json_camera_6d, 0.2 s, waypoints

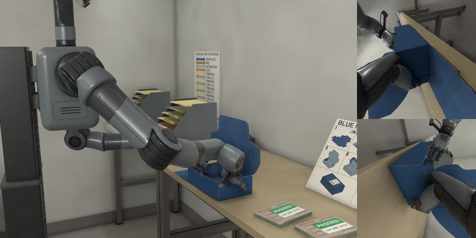R 233 253 1426, 61 66 44, -46 -16 87, 23, tips 17 29 122, 26 71 124, 6 68 123, -14 66 121. L 122 215 1620, 80 39 44, -43 -14 89, 0, tips 13 -35 124, 23 -47 124, 6 -45 63, -14 -43 56. Base. Camera 1344, -2 -98 -18
{"right": {"position": [0.233, 0.253, 1.426], "rotation": [-0.647, 0.734, -0.209, -0.461, -0.157, 0.874], "gripper": 0.023, "thumb": [0.017, 0.029, 0.122], "index": [0.026, 0.071, 0.124], "middle": [0.006, 0.068, 0.123], "ring": [-0.014, 0.066, 0.121]}, "left": {"position": [0.122, 0.215, 1.620], "rotation": [-0.414, 0.908, -0.057, -0.427, -0.138, 0.894], "gripper": 0.000, "thumb": [0.013, -0.035, 0.124], "index": [0.023, -0.047, 0.124], "middle": [0.006, -0.045, 0.063], "ring": [-0.014, -0.043, 0.056]}, "base": [0.000, 0.000, 0.000]}

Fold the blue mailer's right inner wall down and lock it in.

{"right": {"position": [0.235, 0.254, 1.428], "rotation": [-0.651, 0.727, -0.219, -0.467, -0.157, 0.870], "gripper": 0.002, "thumb": [0.018, 0.038, 0.120], "index": [0.025, 0.063, 0.123], "middle": [0.006, 0.063, 0.124], "ring": [-0.014, 0.063, 0.121]}, "left": {"position": [0.125, 0.216, 1.622], "rotation": [-0.415, 0.908, -0.057, -0.426, -0.138, 0.894], "gripper": 0.000, "thumb": [0.019, -0.064, 0.112], "index": [0.022, -0.024, 0.110], "middle": [0.006, -0.045, 0.063], "ring": [-0.013, -0.043, 0.056]}, "base": [0.000, 0.000, -0.001]}
